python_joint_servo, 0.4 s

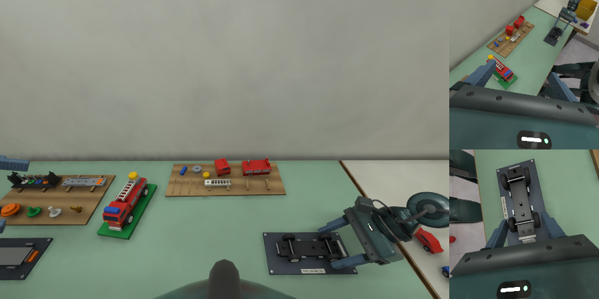R joints 19 87 -48 122 -70 49 -74, 307 -261 37, 2 61 -80, 100 0 2, 69. L joints -29 56 64 127 -57 91 -43, 290 335 278, 38 -73 -57, -90 -42 -6, 110. Torso joints 312. Base. Head 0 40. Camera 114 0 510, 77 0 -64, 0 -100 0
right.servo_j([0.335, 1.522, -0.833, 2.126, -1.216, 0.860, -1.294])
right.gripper.move(0.069)
left.servo_j([-0.504, 0.971, 1.125, 2.218, -0.990, 1.587, -0.748])
left.gripper.move(0.110)
torso.move(0.312)
base.move(0.000, 0.000, 0.000)
head.move(-0.002, 0.697)

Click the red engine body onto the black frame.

right.servo_j([0.375, 1.579, -0.788, 2.174, -1.156, 0.903, -1.262])
head.move(0.001, 0.697)
